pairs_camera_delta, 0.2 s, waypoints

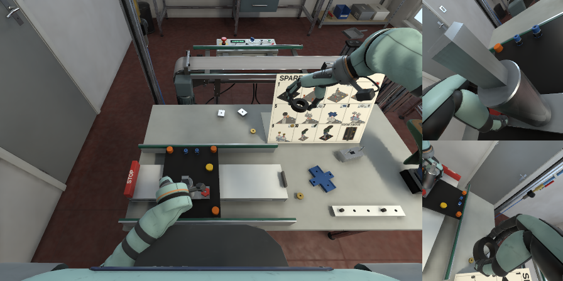R 251 -104 528, 0 57 82, -87 -41 28, 38, tips 13 13 104, 18 63 105, 3 64 105. L -130 176 640, 7 56 82, 65 60 -47, 27, tips 13 -20 105, 20 -59 106, 5 -59 106. Base. Head 0 54. Camera 717, 0 -57 -82

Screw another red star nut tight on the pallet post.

R: position x=-2 y=+0 z=-1 rotation rx=+0.0 ry=+0.5 rz=+0.1 grip=-14 thumb thumb_x=+1 thumb_y=+17 thumb_z=-3 index index_x=-1 index_y=-10 index_z=-2 middle middle_x=+1 middle_y=-6 middle_z=-2 | L: position x=-1 y=+0 z=+0 rotation rx=+2.0 ry=+16.6 rz=+24.2 grip=-17 thumb thumb_x=+0 thumb_y=-13 thumb_z=-3 index index_x=-1 index_y=+9 index_z=-2 middle middle_x=+0 middle_y=+7 middle_z=-3 | base forward=+0 left=+0 turn_left=+0.0
